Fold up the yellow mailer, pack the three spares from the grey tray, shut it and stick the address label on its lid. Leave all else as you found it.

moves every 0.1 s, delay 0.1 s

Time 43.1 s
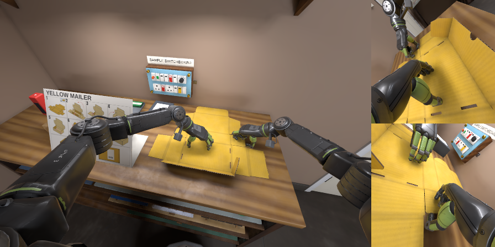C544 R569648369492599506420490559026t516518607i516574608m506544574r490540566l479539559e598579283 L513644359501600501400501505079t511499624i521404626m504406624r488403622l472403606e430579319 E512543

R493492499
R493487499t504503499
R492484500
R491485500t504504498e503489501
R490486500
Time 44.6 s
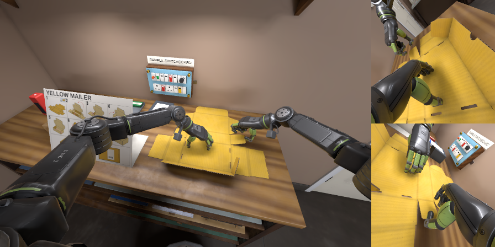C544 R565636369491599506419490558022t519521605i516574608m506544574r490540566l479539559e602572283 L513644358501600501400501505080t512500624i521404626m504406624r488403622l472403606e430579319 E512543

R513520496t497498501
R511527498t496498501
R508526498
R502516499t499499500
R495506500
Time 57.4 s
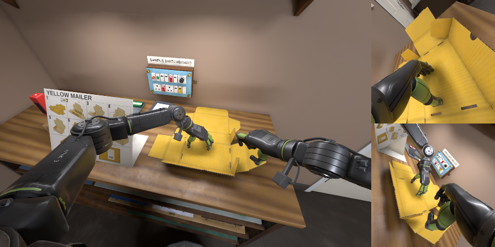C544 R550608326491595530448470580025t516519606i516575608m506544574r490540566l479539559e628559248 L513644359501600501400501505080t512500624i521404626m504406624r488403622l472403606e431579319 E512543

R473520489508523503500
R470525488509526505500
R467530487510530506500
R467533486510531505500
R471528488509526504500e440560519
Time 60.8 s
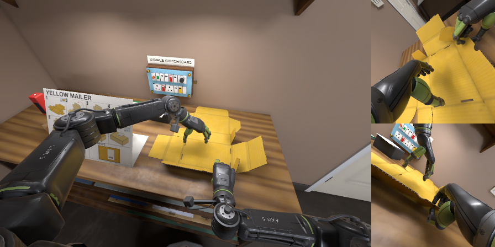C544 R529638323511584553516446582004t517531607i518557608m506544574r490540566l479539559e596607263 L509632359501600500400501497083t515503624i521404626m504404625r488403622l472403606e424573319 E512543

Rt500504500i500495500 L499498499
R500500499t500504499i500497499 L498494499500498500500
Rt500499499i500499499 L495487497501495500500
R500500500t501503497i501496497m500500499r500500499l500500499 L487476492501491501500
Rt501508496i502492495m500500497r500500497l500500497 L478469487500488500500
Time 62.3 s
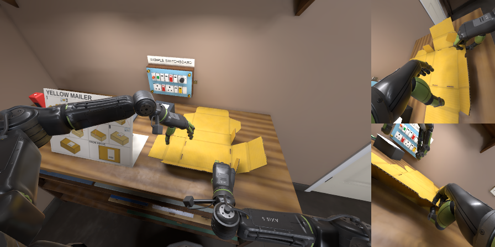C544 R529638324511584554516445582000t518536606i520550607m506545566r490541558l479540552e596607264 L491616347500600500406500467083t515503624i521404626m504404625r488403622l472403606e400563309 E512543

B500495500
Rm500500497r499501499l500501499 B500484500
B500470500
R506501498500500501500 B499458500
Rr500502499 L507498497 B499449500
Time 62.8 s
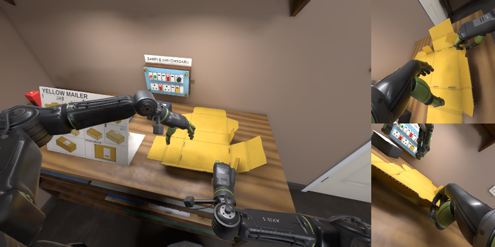C544 R531637323511584554516445582000t517536606i519550608m506545563r490542556l478542551e597607263 L493616347501600500405501467083t515503624i521404626m504404625r488403622l472403606e401563309 E512543

B499444500
L499499499 B499444501
L497500500500500500500 B499450501
B500459500
B500470500
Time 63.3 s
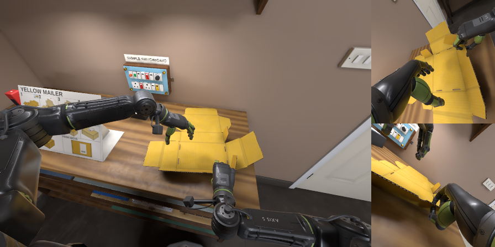C544 R529638324510584554516445582000t517536606i519550608m506545562r490543555l478542551e592607265 L491616347500600500405500467083t515503624i521404626m504404625r488403622l472403606e396563310 E512543

B500484500
hold
hold
hold
hold
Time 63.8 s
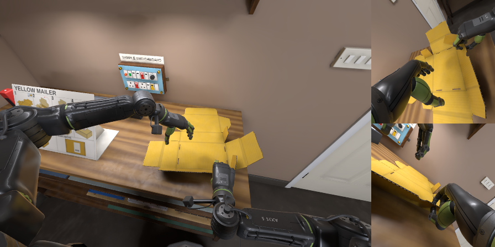C544 R529637324511584554516445582000t517536606i519551608m506545562r490543555l478542551e595607264 L491616347500600500405500467083t515503624i521404626m504404625r488403622l472403606e399563309 E512543

hold
hold
hold
hold
hold
R500498499500503500500
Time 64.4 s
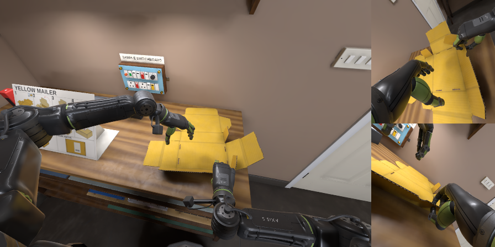C544 R529637324510584554516445582000t517536606i519550608m506545562r490543555l478542551e596607264 L491616347500600500405500468083t515503624i521404626m504404625r488403622l472403606e400563309 E512543

R500498499500507500500
R500499499500508500500
R501500499500508500500
R501500499500509500500
R501500499500509500500
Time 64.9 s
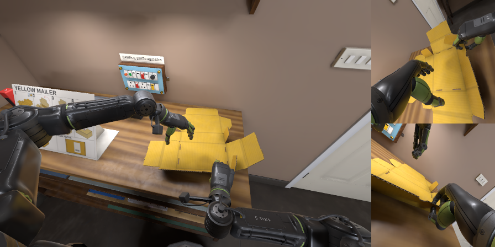C544 R529637324516583553525445580000t516536606i519551608m506545562r490543555l478542551e591610264 L491616347500600500405500467083t515503624i521404626m504404625r488403622l472403606e400563309 E512543

R501500499500508500500
R501500499500508500500t504511494
hold
R501500499499502500500e496504498
hold
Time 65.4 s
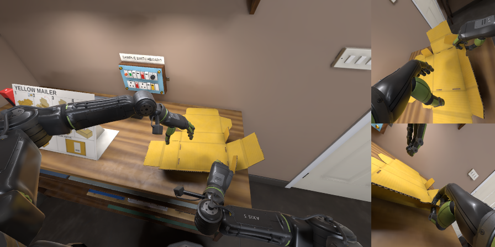C544 R530637323523583550535445576000t516536606i519551608m506545562r490543555l478542551e585613265 L491616347500600500405500467083t515503624i521404626m504404625r488403622l472403606e400563309 E512543

hold
Rt504509496i502491494
Rt501503499i500497498
Rt500499500i500501500
Rt500497500i500503501
Rt500495500i499505501
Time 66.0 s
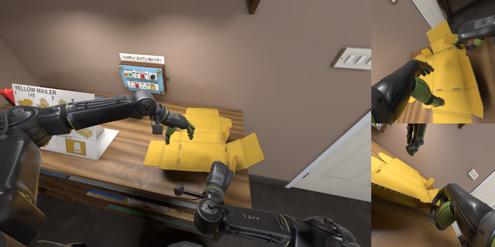C544 R530637323523584550535445576000t515536606i519551608m506545562r490543555l478542551e585614265 L491616347500600500405500468083t515503624i521404626m504404625r488403622l472403606e400563309 E512543

Rt500484501i498517499m500499505r500498504l500498504
Ri498519499m500498507l500499503
Rt501491500i498517499m500498508r500498507l501498506
Ri499508500m500498505r500500504l501500503
Rm500499505r500500502l500500503
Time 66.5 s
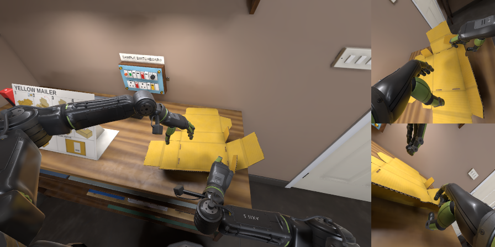C544 R530637323523584549536445576023t516520606i517573608m506543569r490541561l478540556e585614265 L491616347500600500405500468083t515503624i521404626m504404625r488403622l472403606e400563309 E512543

Rm500500504r500500502l500500502
Rm500501505r500500502
Rm500502504r500500502
Rm499502504r500500502l500500501
R501498498m499502503
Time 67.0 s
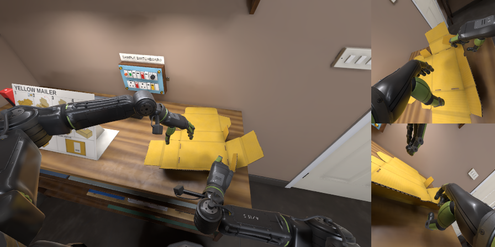C544 R530637323523584549536445576023t516520606i516574608m506543575r490541564l478540558e585614265 L491616347500600500405500467083t515503624i521404626m504404625r488403622l472403606e400563309 E512543

R500491493r500499501e499503495
R500482488500498500500m500500499l501499501e500506489
R501477487495487499500m501499498e514502484
R502477488490475497500m501499498e532489489
R503476494488470497500m500499498e541473499
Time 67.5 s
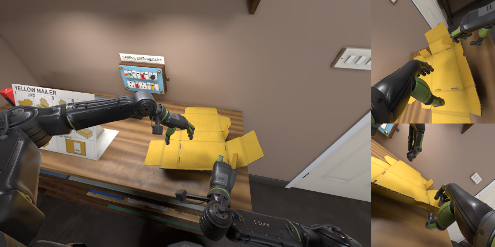C544 R530631319520586548529448581024t516520606i516574608m506544576r490540566l479539560e587616260 L492616347500600500405500468083t515503624i521404626m504404625r488403622l472403606e400563309 E512543

R503475502487469497500
R503477510487469497500
R503479515487469497500
R504479517486469498500
R504480519486469498500
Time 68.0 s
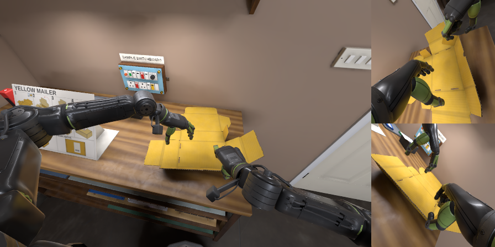C544 R530619322502596529468473591024t516520606i516574608m506543574r490540566l479539560e608596262 L491616347500600500405500467083t515503624i521404626m504404625r488403622l472403606e400563309 E512543

R504480521487469498500
R503480521488471498500
R502483518490476499500
R501487513492482500500
R501493506496490500500
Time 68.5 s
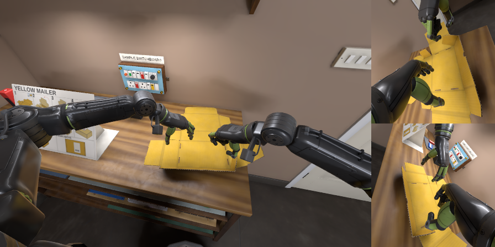C544 R531610331497600505426495567024t516520606i516574608m506543574r490540566l479539560e613576270 L491616347500600500405500468083t515503624i521404626m504404625r488403622l472403606e400563309 E512543

hold
hold
R500498499500500500500
hold
B500497505
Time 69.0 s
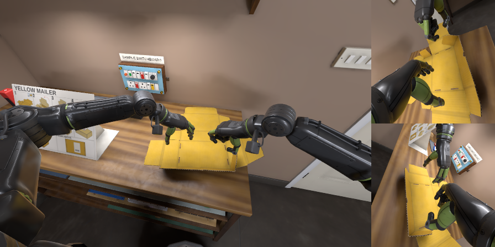C544 R532609332497600502422496562024t516520606i516574608m506543574r490540566l479539560e612574272 L491616347500600500405500468083t515503624i521404626m504404625r488403622l472403606e400563309 E512543

B499487519
B499475536
B499467547
B498467547
B498475537
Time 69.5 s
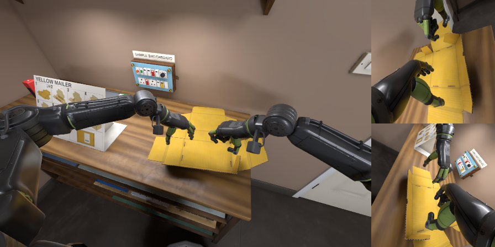C544 R532609332497600502422496562024t516520606i516574608m506543574r490540566l479539560e612574270 L492616347500600500405500468083t515503624i521404626m504404625r488403622l472403606e401562312 E512543

R497500500 B499487519
hold
hold
hold
hold
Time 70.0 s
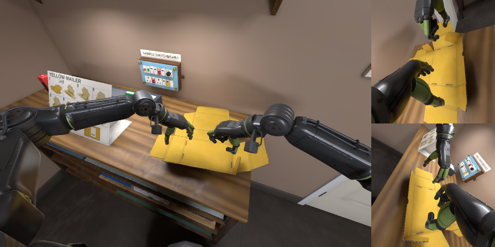C544 R531609333497600502422497562024t516520606i516574608m506543574r490540566l479539560e612574272 L491616347500600500406500467083t515503624i521404626m504404625r488403622l472403606e400563308 E512543

hold
hold
hold
hold
hold
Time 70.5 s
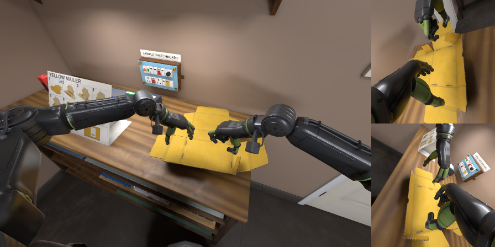C544 R532609333497600502422496562024t516520606i516574608m506543574r490540566l479539560e612574272 L491616347500600500405500468083t515503624i521404626m504404625r488403622l472403606e400563309 E512543

Rt500499503i500502504m500500503r500500501
Rt502492512i500511513m500503518r500497508l500499503
Rt501482516i501522516m498522540r499505533l501499520
Rt498473513i503524511m498544544r496533552l498518543
Rt499477505i505518503m499553531r498567544l493554542
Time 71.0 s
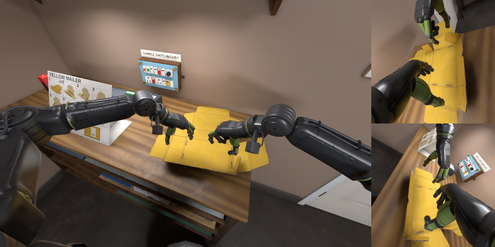C544 R532609332497600502422496562050t518507621i516592624m504553605r488539588l480536573e612574272 L491616347500600500405500468083t515503624i521404626m504404625r488403622l472403606e400563309 E512543

Rt499487501m500542512r498561521l491563522
Rt499495499i502504499m500523501r499531503l495542501
Rt499498500r500511498l500517495
Ri500501500l501506497
Rt500499500m500501500r500504499l500505497
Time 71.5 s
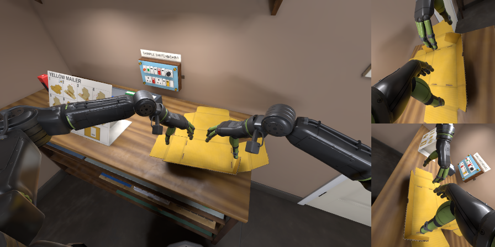C544 R532609332497600502422496562096t515489623i521606624m504605625r487603622l472599605e612574272 L491616347500600500405500467083t515503624i521404626m504404625r488403622l472403606e400563309 E512543

Rl500504498
Rl500502499
R501503510500497500500t500511501i500489501m500492500r500489500l500493504
R502511529500492499500t500504501i500497501m500498500r500494500l500495503
R502522538500489499500t500515503i500492502m500493500r500492500l500494503
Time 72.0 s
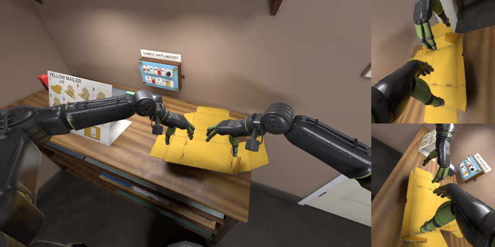C544 R532611336497600502420496559092t515494624i521599626m504602625r487600622l472601604e611575273 L491616347500600500405500467083t515503624i521404626m504404625r488403622l472403606e400563309 E512543

R502532534500488499500t500504500i500496500m500494500
R501540523500488498500i500496500r500497500l500498501
R501546510500488498500i500499499
R501543502500490499500t500505500i500499500m500497500r500499500
R501535499501492499500t500499500i500499500m500499501
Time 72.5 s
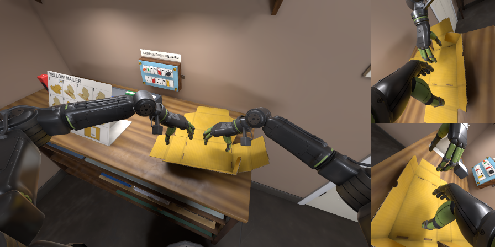C544 R533632349500600499408500539081t515499624i521595626m504595625r487596622l472597606e600582280 L491616347500600500405500468083t515503624i521404626m504404625r488403622l472403606e400563309 E512543

R500525499501494499500
R500519499m500501500
R500513500
R500511499
R501508499e498501501
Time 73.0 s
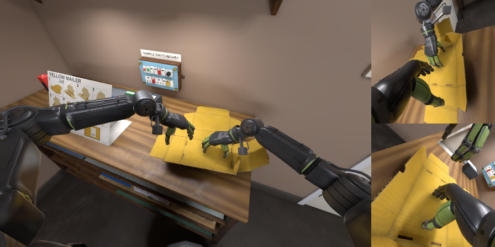C544 R533643349500600500405500533081t515499625i521595626m504595625r487596622l472597606e595588281 L491616347500600500405500467083t515503624i521404626m504404625r488403622l472403606e400563309 E512543

hold
Rt499502500
Rt499502500
Rt499503500
Li499499500m500501500
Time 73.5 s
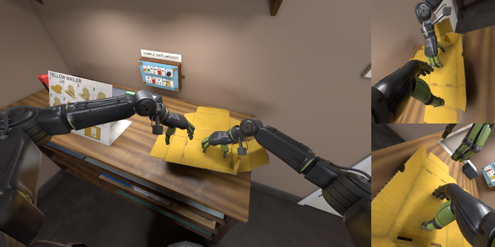C544 R532644350500600500406500533082t516497624i521595626m504594625r487596622l472597606e595588282 L491616347500600500405500467083t515503624i521404626m504404625r488403622l472403606e400563309 E512543

Rm499501501 Lt500502500i498497500m500512499r500508500l500501501
Rt498504501 Lt500506499i496494499m500539482r500534492l502520504
Lt500508499i495493499m501546463r502552469l506548493
Rm499502501 Lt500507499i496494499m502536458r502544451l507556467
Li498496499m502514471r502521456l504535451
Rt498504500 Lr501504476l501510464
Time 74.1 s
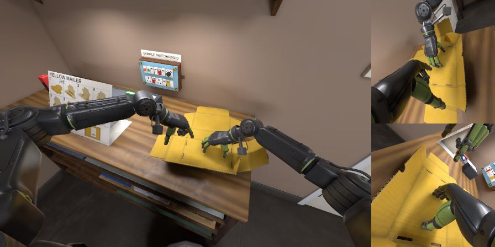C544 R532644350500600500406500533082t516498624i521595626m504595625r487596622l472597606e595588282 L491616347500600500405500467072t515511623i516396624m505452591r489456592l477452598e400563310 E512543

Lm500501494l500498486
Rt498505500 Lm500500495l501500498
R501508498 L495498488t501496501i500505501r500500498l501499497
R501510498 L486495467500498500500m500500498
R501511498t497505501 L475497455500497500500t500494501i500505501
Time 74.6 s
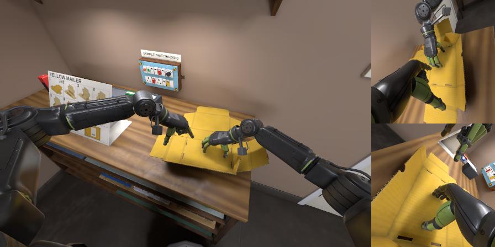C544 R532644350500600501406500533082t516498624i521595626m504595625r487596622l472597606e595588282 L491616347500600500405500468071t515512623i515394624m506456575r490460568l479462563e399563309 E512543

Rt497506501 L466503455500498500500t500495501i500506501l500500499
L461510461500498500500t500498500i500502500
R502511498t497507501 L459517466499498500500
Rm499503501 L464528476499498501500
Rt497508501 L474541489499498501500i500499500
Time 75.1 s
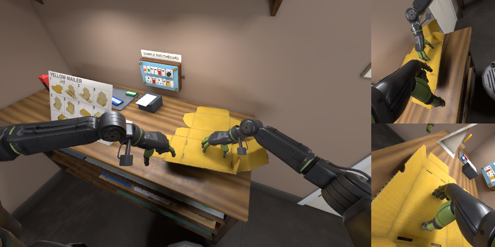C543 R533644351500600501406500533082t515497624i521595626m504594625r487596622l472597606e595588282 L473619323501600501407501463061t515505624i515402625m506456574r490460566l479461560e380562289 E512543

L485545500499498500500
L493538506500498500500
Rt498508501 L498525511e505504508
L502512517e507501512
Rt497509501m499504502 L504503521e508503512
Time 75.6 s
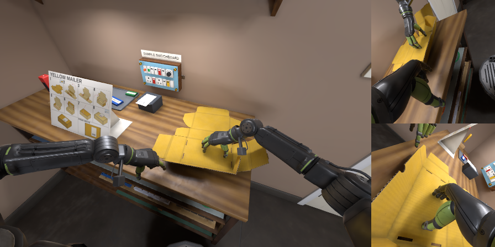C543 R533644351500600501406500533082t515497624i521595626m504594625r487596622l472597606e595588282 L464639322500600500408500460061t515505624i515401625m506456574r490460566l479461560e377565284 E512543

L504501522
L504501521
Rt497509501m499504501 L504500521
L504499521
Rt499506501m500501500 L505500520
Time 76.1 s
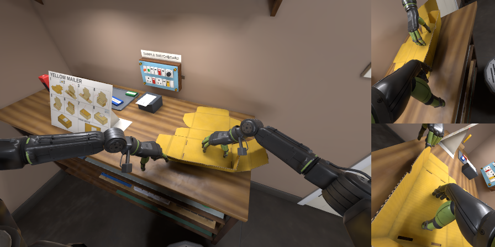C543 R533644351500600501406500533082t515498624i521595626m504595626r487596622l472597606e595588282 L466640333500600500408500460061t515505624i515401625m506456574r490460566l479461560e382567291 E512543

Rt500509501i500497501m500499500 L508500520i499500500
Rt500512501i500496501m500498500 L513499522
Rt500512501i500496500 L519498520
L525497516i499499500
Rt499513501 L529495509
